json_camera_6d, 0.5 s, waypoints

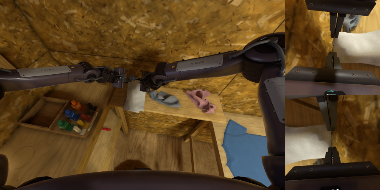R -6 -85 714, -26 -11 96, 13 -99 -8, 2. L -80 -96 715, 57 1 82, -13 99 7, 2. Base. Head 0 52. Camera 1635, 0 -62 -79
{"right": {"position": [-0.006, -0.085, 0.714], "rotation": [-0.956, -0.103, -0.273, 0.129, -0.989, -0.075], "gripper": 0.002}, "left": {"position": [-0.080, -0.096, 0.715], "rotation": [0.814, 0.147, -0.562, -0.128, 0.989, 0.073], "gripper": 0.002}, "base": [0.000, 0.000, 0.000], "head": [0.000, 0.900]}

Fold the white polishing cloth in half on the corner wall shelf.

{"right": {"position": [-0.007, -0.062, 0.730], "rotation": [-0.959, -0.088, -0.271, 0.122, -0.986, -0.114], "gripper": 0.000}, "left": {"position": [-0.082, -0.073, 0.730], "rotation": [0.811, 0.169, -0.561, -0.123, 0.985, 0.119], "gripper": 0.000}, "base": [0.000, 0.000, 0.000], "head": [-0.001, 0.900]}
